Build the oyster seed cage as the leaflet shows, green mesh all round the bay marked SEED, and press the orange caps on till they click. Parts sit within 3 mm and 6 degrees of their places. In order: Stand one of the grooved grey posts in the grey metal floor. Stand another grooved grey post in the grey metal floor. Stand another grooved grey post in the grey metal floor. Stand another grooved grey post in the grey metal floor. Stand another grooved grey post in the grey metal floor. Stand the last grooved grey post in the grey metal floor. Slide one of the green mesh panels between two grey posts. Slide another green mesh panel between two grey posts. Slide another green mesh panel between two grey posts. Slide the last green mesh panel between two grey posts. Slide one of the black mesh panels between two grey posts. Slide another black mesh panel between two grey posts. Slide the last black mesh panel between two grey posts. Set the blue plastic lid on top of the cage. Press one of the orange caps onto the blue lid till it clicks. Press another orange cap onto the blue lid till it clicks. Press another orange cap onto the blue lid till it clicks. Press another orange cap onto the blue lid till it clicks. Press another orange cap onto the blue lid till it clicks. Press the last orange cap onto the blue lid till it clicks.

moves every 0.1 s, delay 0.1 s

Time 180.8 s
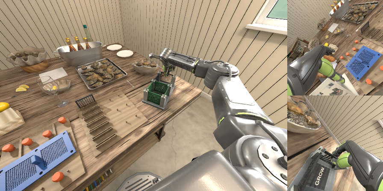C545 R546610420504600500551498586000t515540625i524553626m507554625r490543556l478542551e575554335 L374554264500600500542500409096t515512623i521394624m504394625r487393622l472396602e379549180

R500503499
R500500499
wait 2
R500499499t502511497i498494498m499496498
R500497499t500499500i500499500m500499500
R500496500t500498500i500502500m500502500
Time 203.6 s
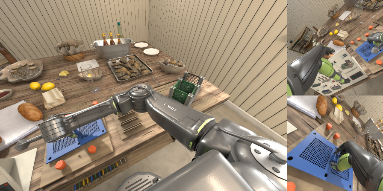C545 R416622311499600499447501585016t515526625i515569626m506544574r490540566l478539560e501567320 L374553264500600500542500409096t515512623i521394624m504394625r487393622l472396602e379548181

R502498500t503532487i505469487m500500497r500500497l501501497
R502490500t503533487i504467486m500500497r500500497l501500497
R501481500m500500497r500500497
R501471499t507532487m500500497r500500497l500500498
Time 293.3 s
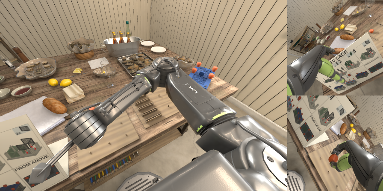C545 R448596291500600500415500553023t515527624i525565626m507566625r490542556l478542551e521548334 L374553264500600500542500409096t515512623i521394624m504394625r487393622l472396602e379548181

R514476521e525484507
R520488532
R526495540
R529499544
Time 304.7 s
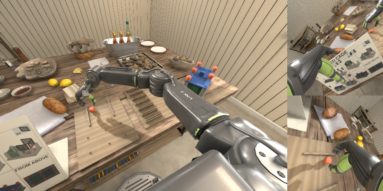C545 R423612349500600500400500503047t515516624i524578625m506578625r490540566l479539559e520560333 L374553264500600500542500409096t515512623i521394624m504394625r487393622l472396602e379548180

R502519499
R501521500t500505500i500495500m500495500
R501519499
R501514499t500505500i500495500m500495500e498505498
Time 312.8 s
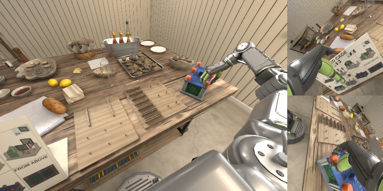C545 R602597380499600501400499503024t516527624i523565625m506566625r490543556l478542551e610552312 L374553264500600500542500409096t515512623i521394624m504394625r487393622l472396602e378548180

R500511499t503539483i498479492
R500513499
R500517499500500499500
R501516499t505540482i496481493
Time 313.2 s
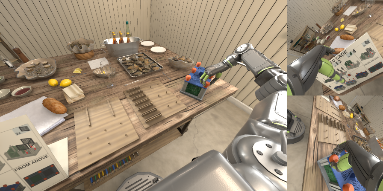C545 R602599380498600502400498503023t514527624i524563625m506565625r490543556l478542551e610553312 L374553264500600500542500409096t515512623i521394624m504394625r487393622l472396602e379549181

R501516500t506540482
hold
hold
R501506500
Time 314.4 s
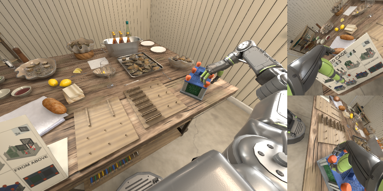C545 R602594380499600501400499503036t513520624i524570625m506571625r490542558l478541552e610552312 L374553264500600500542500409096t515512623i521394624m504394625r487393622l472396602e378548180

R497464497500503500500t501497500i500505500m501504500l501498505
R496464495500505499500r500500504l500500503
R495468493499506499500t501495500i500505500m500505500l500500503
R495470493499507500500r500500502
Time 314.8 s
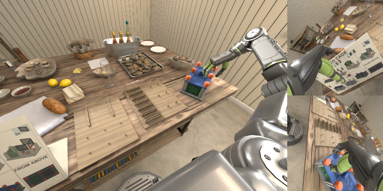C545 R600580378500600501400500508044t514517624i524576625m507577625r490540564l478540557e611549310 L374553264500600500542500409096t515512623i521394624m504394625r487393622l472396602e378549180

R494470493500507500500t500494500i500506500m500506500
R494471493500507500500l501500501
R494472493499507500500t500495500i500505500m500504500r500500501
R495476495499506500500
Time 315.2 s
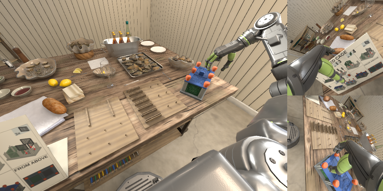C545 R598567375500600501402500519056t515511624i524582625m507583625r490540565l478539559e613547308 L374553264500600500542500409096t515512623i521394624m504394625r487393622l472396602e378549180

R497482496500505500500
R498490498
hold
R499499500
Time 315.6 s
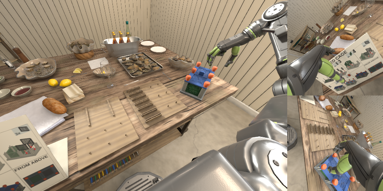C545 R597561374500600500403500525061t515509624i524585625m507584625r490540566l479539559e614546307 L374553264500600500542500409096t515512623i521394624m504394625r487393622l472396602e378549180

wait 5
R499500500
hold
hold
hold
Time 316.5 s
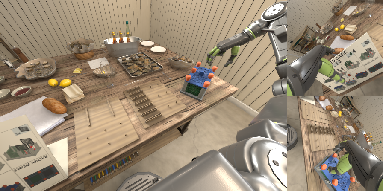C545 R597561374500600500403500525061t515509624i524585625m507584625r490540566l479539559e614546307 L374553264500600500542500409096t515512623i521394624m504394625r487393622l472396602e378549180

hold
hold
hold
hold
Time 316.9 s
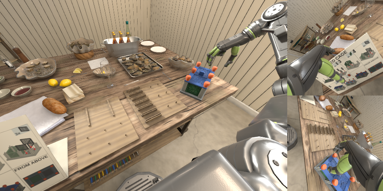C545 R597561374500600500403500525061t515509624i524585625m507584625r490540566l479539559e614546307 L374553264500600500542500409096t515512623i521394624m504394625r487393622l472396602e378549180

hold
hold
hold
hold
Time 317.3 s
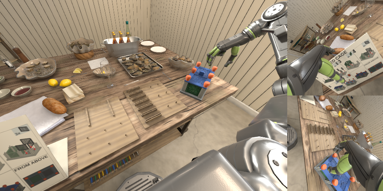C545 R597561374500600500403500525061t515509624i524585625m507584625r490540566l479539559e614546307 L374553264500600500542500409096t515512623i521394624m504394625r487393622l472396602e378549180

done
